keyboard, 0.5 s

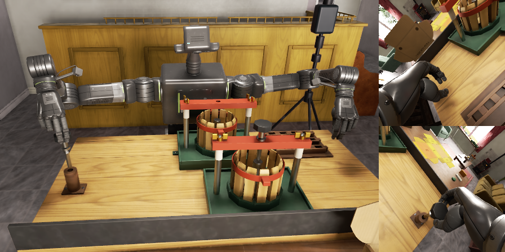R -400 458 814, 0 100 0, 44 0 -90, 47, tips 15 17 124, 24 78 125, 6 78 125, -10 42 56, -22 41 51. L 547 535 963, 0 100 0, 19 0 98, 19, tips 15 -29 125, 24 -64 126, 7 -64 126, -10 -40 66, -21 -39 60. Base. Camera 674, 0 46 89, 100 0 0

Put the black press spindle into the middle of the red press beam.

R> r6 w1 x15 L> r5
